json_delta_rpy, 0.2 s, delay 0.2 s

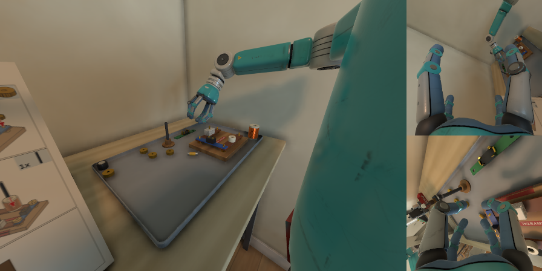R 463 -436 106, 25 51 -82, -94 -8 -34, 39, tips 0 -26 123, 26 0 123, 0 26 123, -26 0 123. L 338 -20 424, 28 -96 -7, -92 -25 -29, 126, tips 0 73 123, 73 0 123, 0 -73 123, -73 0 123. Base. Head -51 24. Camera 134 -72 250, 57 -71 -41, -78 -62 0

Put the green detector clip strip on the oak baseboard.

{"right": {"position": {"x": 7.0, "y": -1.6, "z": 1.2}, "rotation": {"roll": 4.0, "pitch": 2.5, "yaw": -4.3}, "grip": 0.30}}
